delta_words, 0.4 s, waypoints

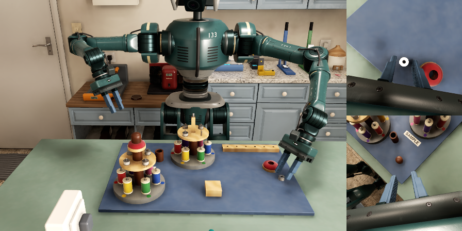R -219 454 1057, 38 88 -28, -60 0 -80, 31. L 368 606 846, -44 87 -23, -47 -1 88, 34. Base. Camera 643, 0 42 91, 100 1 0

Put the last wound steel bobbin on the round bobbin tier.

R right 0 L left 4 down 9 near 3 B500500500
